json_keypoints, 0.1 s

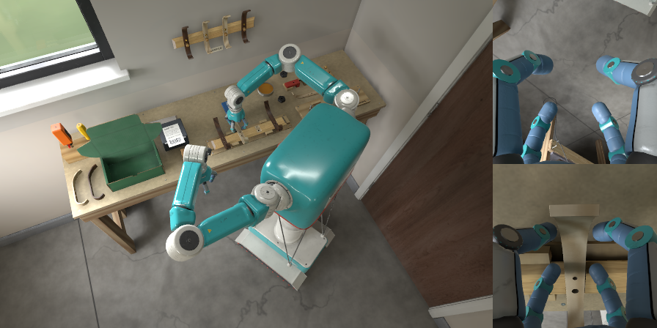R 447 -59 35, -4 0 -100, -96 -29 4, 47, tips 0 -31 123, 30 0 123, 0 30 123, -30 0 123. L 296 330 205, 0 0 -100, -42 -91 0, 56, tips 0 34 123, 35 0 123, 0 -35 123, -34 0 123. Base. Camera -170 663 1363, 29 -38 -88, -78 -62 1
{"right": {"points": [451.3, -58.8, 155.2, 479.1, -49.8, 34.1, 414.8, -68.9, 36.5], "thumb": [0.0, -30.5, 123.2], "index": [30.3, 0.0, 122.9], "middle": [0.0, 30.0, 123.2], "ring": [-29.6, 0.0, 123.0]}, "left": {"points": [296.0, 329.7, 325.0, 279.5, 295.5, 205.0, 311.5, 364.2, 205.0], "thumb": [0.0, 34.4, 123.0], "index": [34.5, 0.0, 122.7], "middle": [0.0, -34.8, 123.3], "ring": [-34.3, 0.0, 122.7]}, "base": [0.0, 0.0, 0.000]}

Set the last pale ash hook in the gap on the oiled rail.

{"right": {"points": [452.0, -58.9, 170.6, 480.2, -49.6, 49.5, 415.4, -68.9, 51.8], "thumb": [0.0, -30.4, 122.6], "index": [30.7, 0.0, 122.9], "middle": [0.0, 30.6, 123.3], "ring": [-30.2, 0.0, 123.0]}, "left": {"points": [295.9, 329.7, 325.0, 279.5, 295.6, 205.0, 311.4, 364.2, 205.0], "thumb": [0.0, 34.5, 123.0], "index": [35.2, 0.0, 122.4], "middle": [0.0, -34.7, 123.4], "ring": [-34.0, 0.0, 122.7]}, "base": [-0.2, 0.0, 0.000]}
